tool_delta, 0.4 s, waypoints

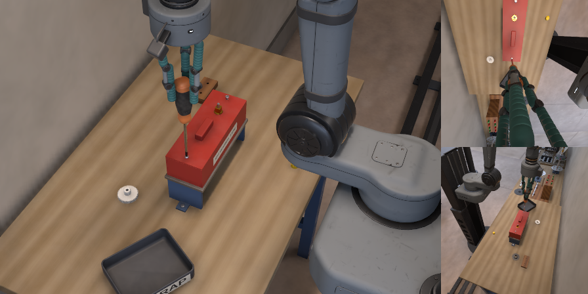R -64 743 810, 0 100 0, 93 1 37, 31. Base. Camera 1059, 0 74 67, 100 0 0

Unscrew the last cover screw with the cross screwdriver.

R498500500500501609489 B500500500
